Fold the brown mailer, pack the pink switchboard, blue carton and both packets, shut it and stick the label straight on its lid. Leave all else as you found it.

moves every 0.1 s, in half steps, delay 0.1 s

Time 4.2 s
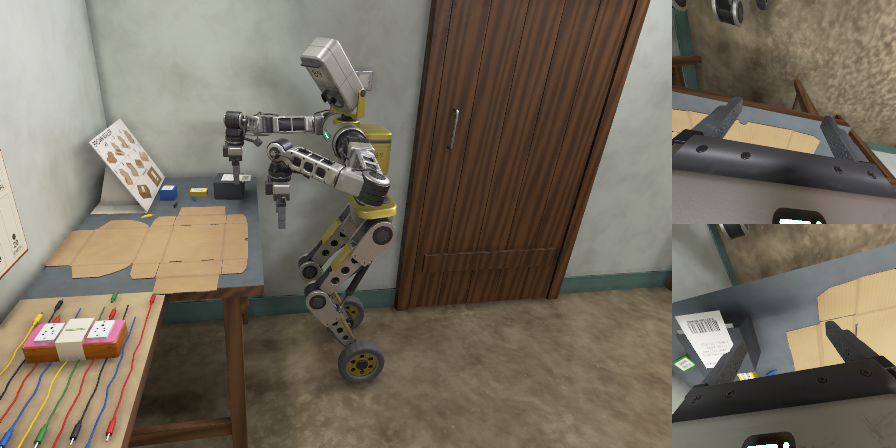C525 R411638639500600500519500402110e425602707 L462641555500600500519500402110e529605535

hold
R500496500 L500496500
R500486500e500486500 L500486500e500486500
R500470500e500470500 L500470500e500472500
R500458500e500460500 L500458500e500458500
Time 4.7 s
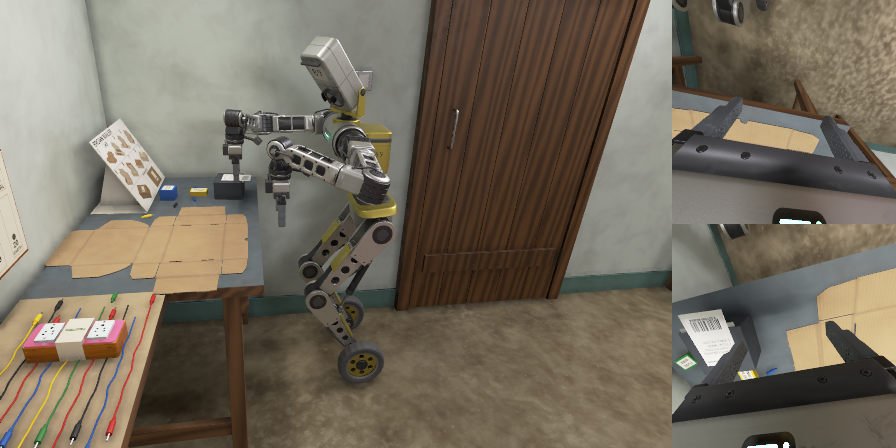C525 R411636639500600500519500402110e425600707 L462639555500600500519500402110e529604535

R500450500e499454498 L500450500e500446500
R500448500e499452498 L500448500e500444500
R500454500e500454500 L500454500e500454500
R500458500e500458500 L500458500e500458500
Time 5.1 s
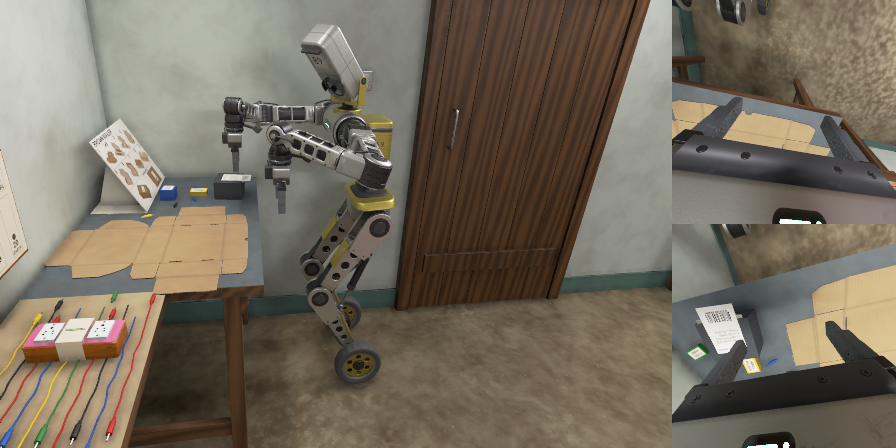C525 R411625639500600500519500402110e425590707 L462628555500600500519500402110e529593535

R500460500e500460500 L500460500e500460500
R500462500e500460500 L500462500e500460500
R500464500e500462500 L500464500e500464500
R500464500e500464500 L500464500e500464500
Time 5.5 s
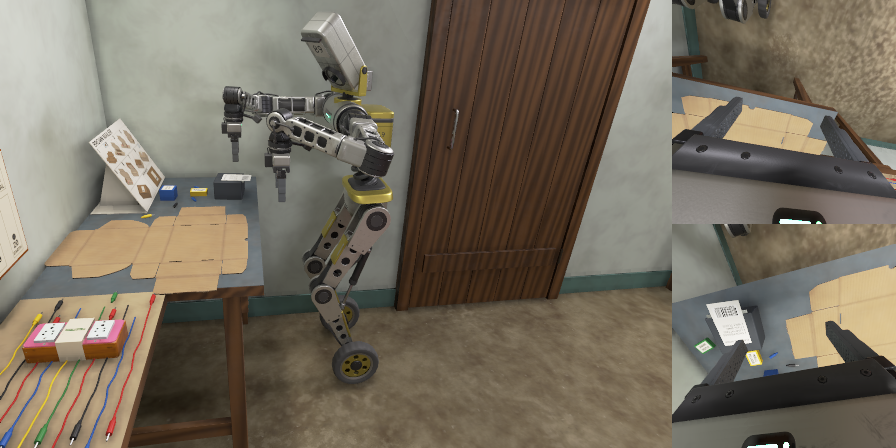C525 R411616639500600500519500402110e425581707 L462619555500600500519500402110e529583535

R500464500e500464500 L500464500e500464500
R500466500e500464500 L500464500e500464500
R500470500e501466502 L500470500e500470500
R500480500e501474502 L500480500e501482502
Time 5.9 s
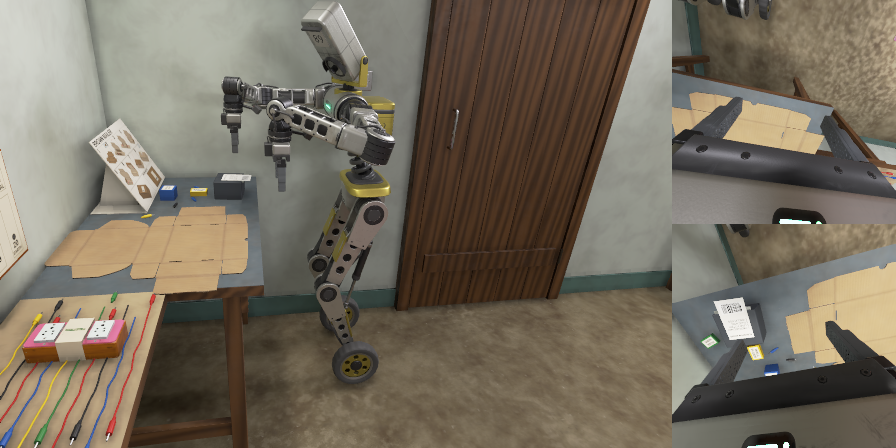C525 R411608639500600500519500402110e425573707 L462611555500600500519500402110e529575535

R500492500 Le496496501
hold
L500500500
hold
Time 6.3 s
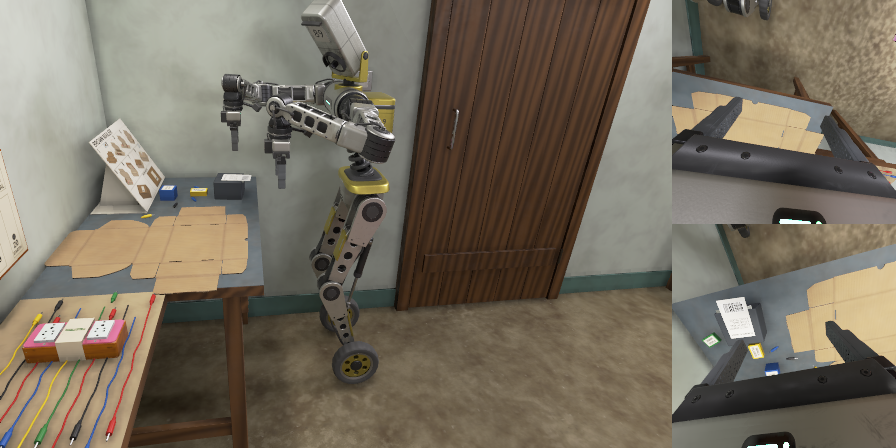C525 R411607639500600500519500402110e425570707 L462610555500600500519500402110e529574535

hold
B500500501
B500500506
B500500515
B500500525
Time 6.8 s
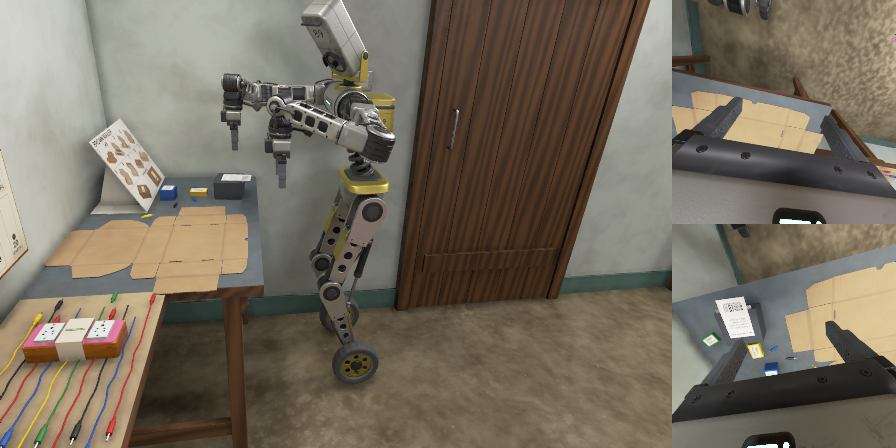C525 R411607638500600500520500402110e425570706 L463609554500600500520500402110e530574535

B500500534
L502500499 B500500542
L502500499 B500500550
R501500497 B500500557
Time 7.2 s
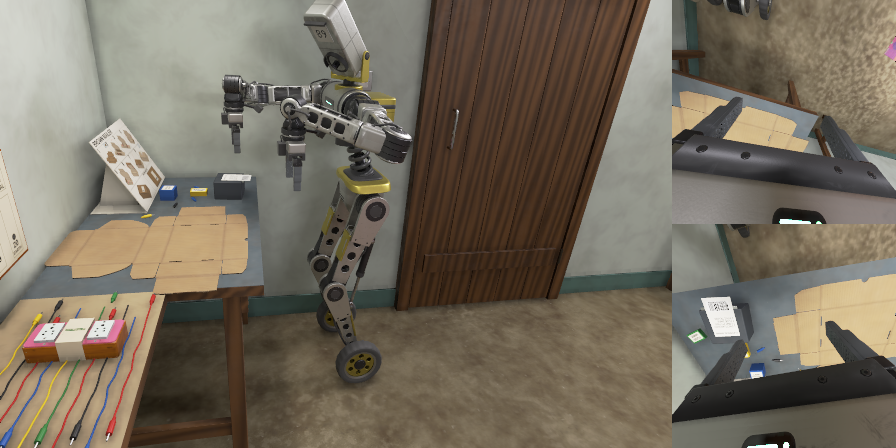C525 R414607627500600500530500404110e421570697 L474609549500600500530500404110e542574537

B500500563
L502500499 B500500568
B500500573
B500500576
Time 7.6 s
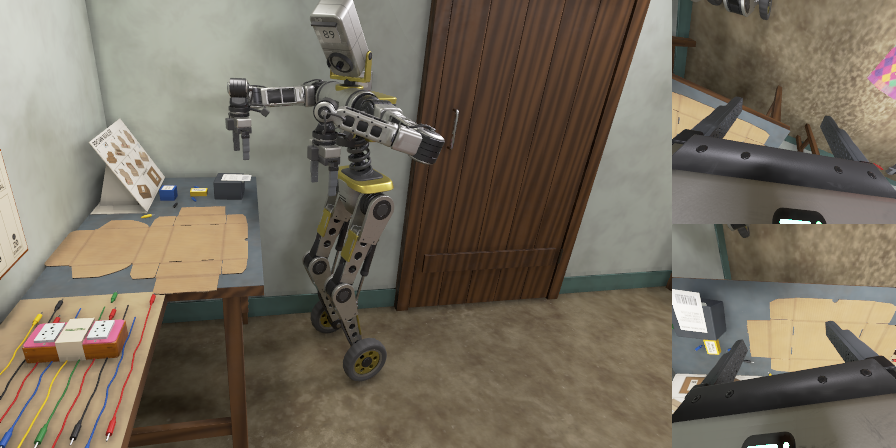C525 R424607607500600500547500412110e417570677 L497609542500600500547500412110e567575543

B500500578
B500500579
B500500580
B500500579
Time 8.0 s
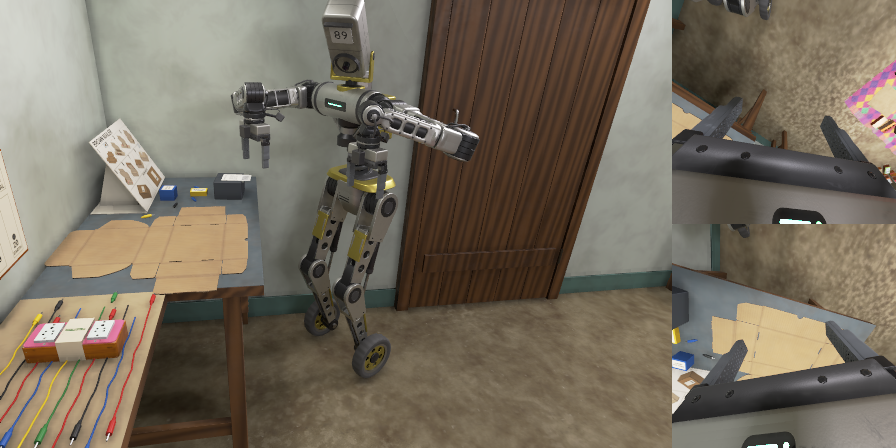C525 R440607586500600500567500426110e417570651 L527609540500600500567500426110e594575557

B500500576
B500500572
B500500568
B500500563
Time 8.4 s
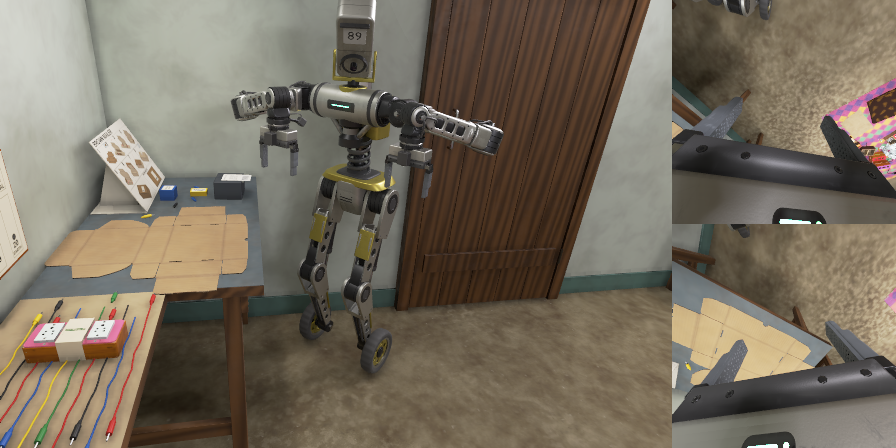C525 R461607569500600500582500443110e424570627 L557609545500600500582500443110e618575577

B500500557
B500500550
B500500542
L498500501 B500500533
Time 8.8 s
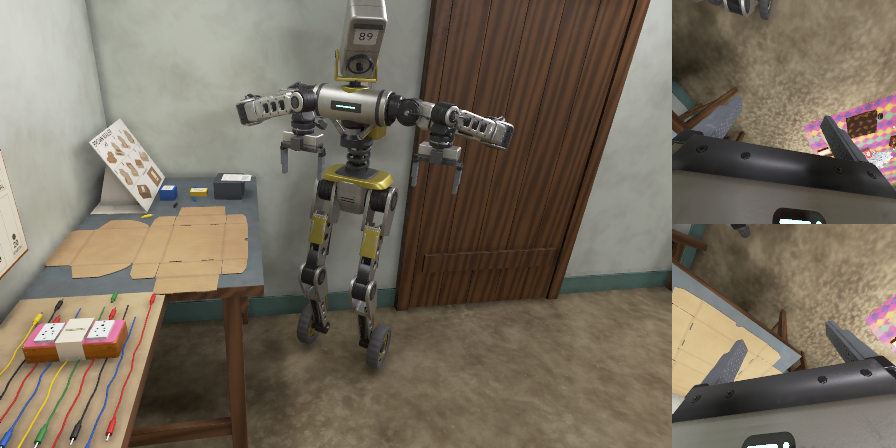C525 R480607560500600500591500459110e432570611 L578609553500600500591500459110e632575596

R498500501 B500500524
L497500499 B500500515
R498500501
B506500501
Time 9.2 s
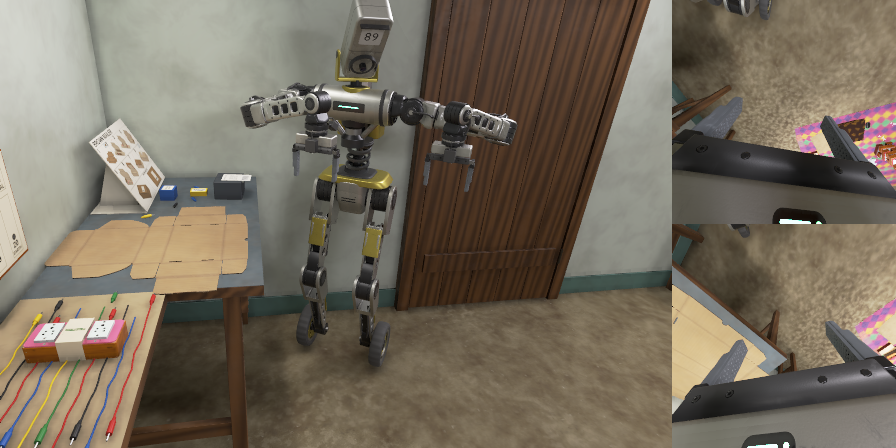C525 R488607557500600500594500466110e437570604 L586609558500600500594500466110e637574605

B515500500
B526500500
R499502496 B536500500
B545500500
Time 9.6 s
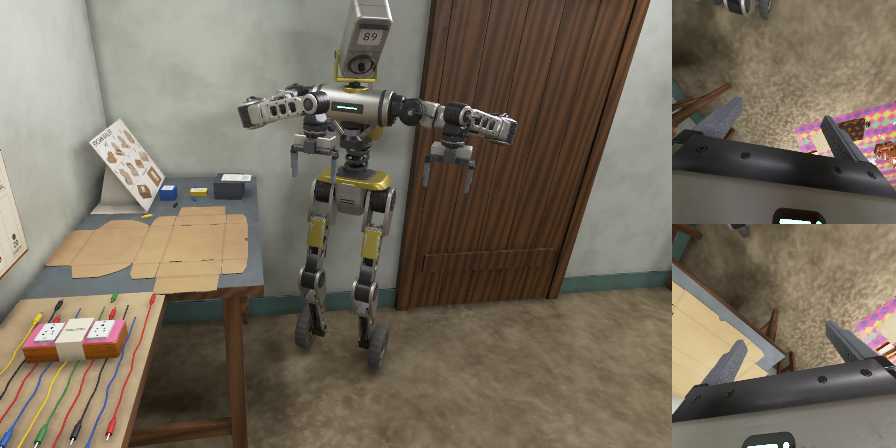C525 R486606551500600500594500466110e434570598 L584609552500600500594500466110e635574599

B553500500
B559500500
B563500500
B565500500
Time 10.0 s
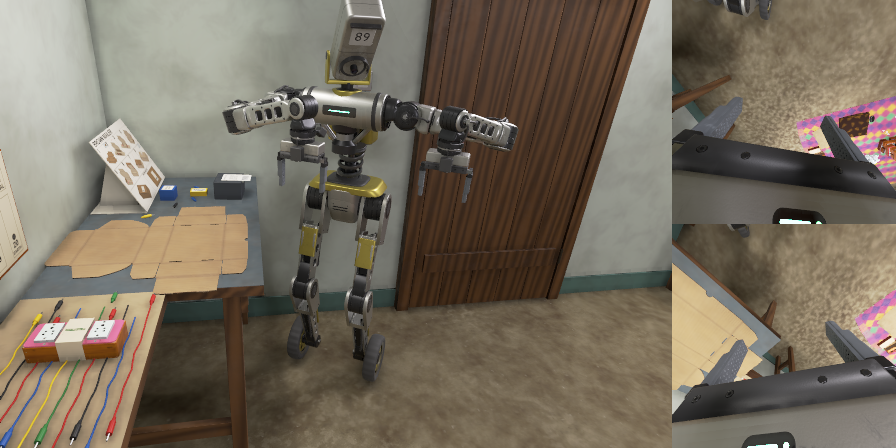C525 R478606530500600500594500466110e427570577 L577609531500600500594500466110e628574578

B566500500
B565500500
B562500500
B557500500
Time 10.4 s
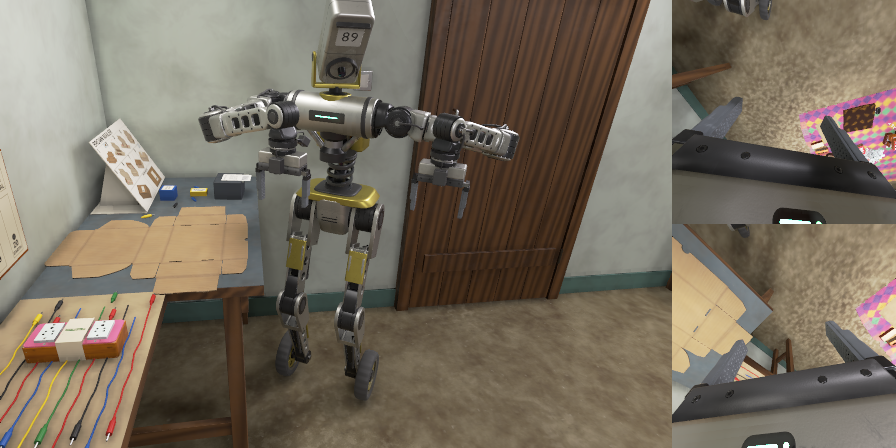C525 R468607502500600500594500466110e417570549 L567609503500600500594500466110e618574551

B551500500
B544500500
B535500500
B525500500
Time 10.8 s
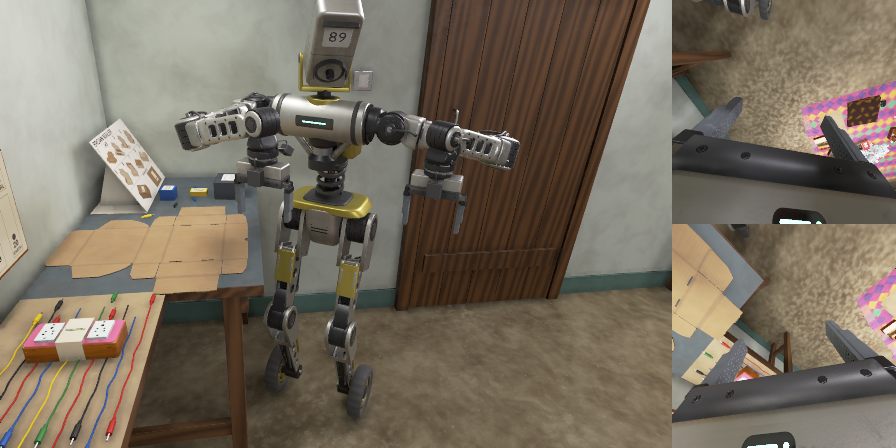C525 R461607480500600500594500466110e409570528 L559609481500600500594500466110e610574529

B515500500
B505500499
B500500494
B499500486
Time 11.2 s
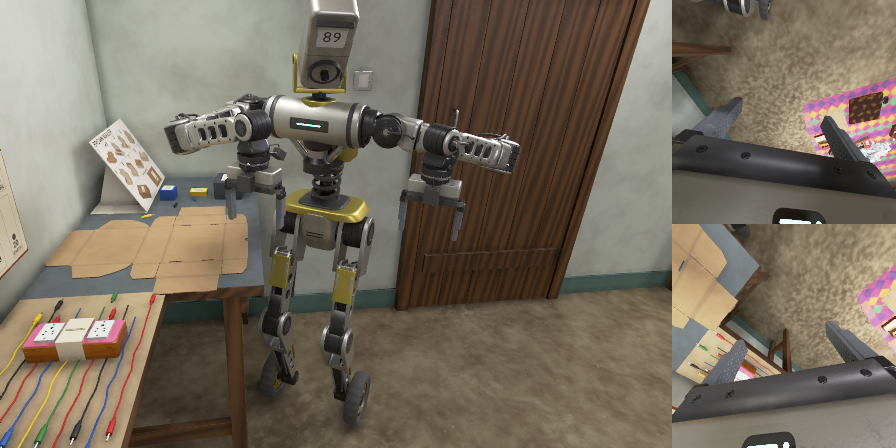C525 R458607473500600500594500466110e407570521 L556609474500600500594500466110e608574522

B500500476
R497500499 L497500497 B501500467
R496500500 L497500499 B501500458
B500500450
